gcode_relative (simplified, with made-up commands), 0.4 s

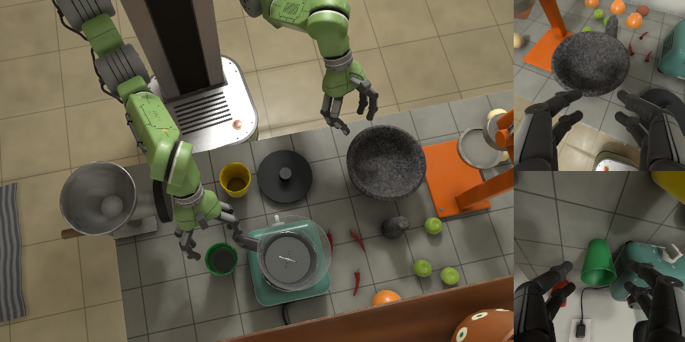R 708 -83 1068, 51 7 -86, -12 99 1, 77, tips 18 -46 147, 18 46 146, -18 46 147, -18 -46 147. L 551 311 1090, 60 14 -79, 23 -97 0, 50, tips 18 33 147, 18 -33 147, -18 -33 147, -18 33 146. Camera 853 -33 2043, -26 9 -96, 33 94 0

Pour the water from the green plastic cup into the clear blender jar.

T1 G91 G1 X1.6 Y-0.5 Z-31.4 A-0.1 B1.3 C0.5 S77.2
T2 G91 G1 X0.0 Y0.0 Z0.0 A0.0 B0.0 C0.0 S50.0
